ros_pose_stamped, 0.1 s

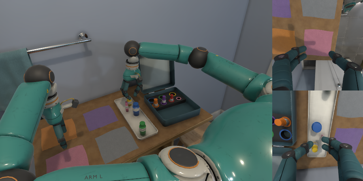R 591 56 102, 0 9 -100, 2 100 9, 22, tips 0 -20 145, 12 19 147, -12 19 147. L 472 419 141, 0 1 -100, -99 11 0, 59, tips 0 39 145, 12 -38 147, -12 -38 146. Camera -40 427 593, 71 -45 -54, -56 -83 -5
right_pose: {position: {x: 0.5912, y: 0.0555, z: 0.1020}, orientation: {x: -0.009, y: -0.999, z: -0.044, w: 0.001}}
right_gripper: {position: 0.0218}
right_thumb: {thumb_x: 0.0000, thumb_y: -0.0202, thumb_z: 0.1455}
right_index: {index_x: 0.0115, index_y: 0.0185, index_z: 0.1466}
right_middle: {middle_x: -0.0115, middle_y: 0.0189, middle_z: 0.1468}
left_pose: {position: {x: 0.4720, y: 0.4186, z: 0.1409}, orientation: {x: -0.669, y: 0.744, z: 0.005, w: 0.003}}
left_gripper: {position: 0.0594}
left_thumb: {thumb_x: 0.0000, thumb_y: 0.0388, thumb_z: 0.1452}
left_index: {index_x: 0.0115, index_y: -0.0376, index_z: 0.1466}
left_middle: {middle_x: -0.0115, middle_y: -0.0376, middle_z: 0.1463}

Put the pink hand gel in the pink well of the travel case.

right_pose: {position: {x: 0.5980, y: 0.0739, z: 0.0993}, orientation: {x: -0.003, y: -0.999, z: -0.043, w: 0.000}}
right_thumb: {thumb_x: 0.0000, thumb_y: -0.0203, thumb_z: 0.1455}
right_index: {index_x: 0.0115, index_y: 0.0184, index_z: 0.1465}
right_middle: {middle_x: -0.0115, middle_y: 0.0185, middle_z: 0.1468}
left_pose: {position: {x: 0.4718, y: 0.4185, z: 0.1402}, orientation: {x: -0.669, y: 0.744, z: 0.005, w: 0.002}}
left_gripper: {position: 0.0598}
left_thumb: {thumb_x: 0.0000, thumb_y: 0.0391, thumb_z: 0.1452}
left_index: {index_x: 0.0115, index_y: -0.0377, index_z: 0.1467}
left_middle: {middle_x: -0.0115, middle_y: -0.0380, middle_z: 0.1463}
